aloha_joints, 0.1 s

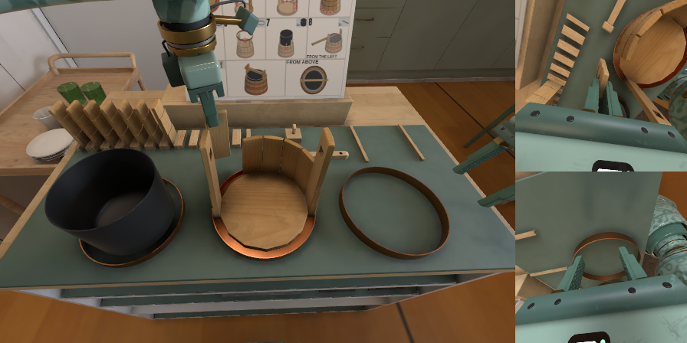R joints 54 91 -33 115 144 -105 147, 408 -395 103, 0 33 -94, -100 -1 0, 60. L joints 126 23 -97 95 141 -106 31, 521 69 173, 6 -3 -100, -96 -29 -5, 9. Torso joints 207. Base. Camera 202 -3 413, 62 -2 -78, -3 -100 0
[2.196, 0.407, -1.685, 1.660, 2.459, -1.855, 0.542, 0.08, 0.937, 1.594, -0.579, 2.000, 2.522, -1.839, 2.569, 0.54, 0.207, 0.000, 0.000, 0.000]

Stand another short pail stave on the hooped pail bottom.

[2.241, 0.388, -1.750, 1.734, 2.421, -1.734, 0.843, 0.00, 0.937, 1.594, -0.579, 2.000, 2.521, -1.840, 2.571, 0.54, 0.207, 0.000, 0.000, 0.000]
